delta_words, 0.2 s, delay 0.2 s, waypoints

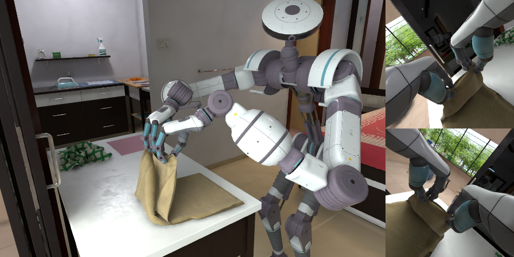R -151 364 928, -20 94 -26, -58 -33 -75, 0, tips 22 50 152, 30 69 154, 6 68 154. L -98 365 839, -32 95 -7, 92 33 22, 0, tips 23 -50 153, 30 -70 155, 6 -68 154. Base. Camera 1394, -1 30 95, 100 3 0

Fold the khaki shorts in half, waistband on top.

R right 47 down 12 away 31 tipnear 1 tipleft 2t500505498i499496499m500499500 L right 48 down 13 away 29 tipnear 1 tipleft 2t500494498i500507498m500501499 B500500500
